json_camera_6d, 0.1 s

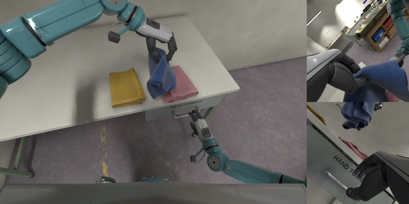R 190 86 707, -18 -28 94, -15 -94 -31, 39, tips 15 20 124, 21 73 125, 4 74 125. L 34 -148 488, 18 54 82, -98 9 16, 5, tips 18 -38 123, 21 -59 124, 4 -58 124. Base. Head 0 57. Camera 1375, 0 -54 -84
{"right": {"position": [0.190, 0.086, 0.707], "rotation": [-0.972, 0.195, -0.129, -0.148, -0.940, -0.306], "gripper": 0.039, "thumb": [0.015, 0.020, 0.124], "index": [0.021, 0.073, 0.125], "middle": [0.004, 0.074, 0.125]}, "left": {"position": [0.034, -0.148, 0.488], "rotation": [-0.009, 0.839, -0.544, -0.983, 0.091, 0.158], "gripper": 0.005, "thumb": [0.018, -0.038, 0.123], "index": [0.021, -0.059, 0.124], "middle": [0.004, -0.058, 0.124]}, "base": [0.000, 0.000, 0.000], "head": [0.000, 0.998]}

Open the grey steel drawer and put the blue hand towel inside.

{"right": {"position": [0.189, 0.084, 0.714], "rotation": [-0.972, 0.195, -0.129, -0.148, -0.940, -0.306], "gripper": 0.038, "thumb": [0.015, 0.020, 0.124], "index": [0.021, 0.072, 0.125], "middle": [0.004, 0.074, 0.125]}, "left": {"position": [0.034, -0.148, 0.488], "rotation": [-0.010, 0.839, -0.543, -0.983, 0.091, 0.157], "gripper": 0.000, "thumb": [0.019, -0.065, 0.110], "index": [0.020, -0.040, 0.116], "middle": [0.005, -0.051, 0.120]}, "base": [0.000, 0.000, 0.000], "head": [0.000, 0.998]}
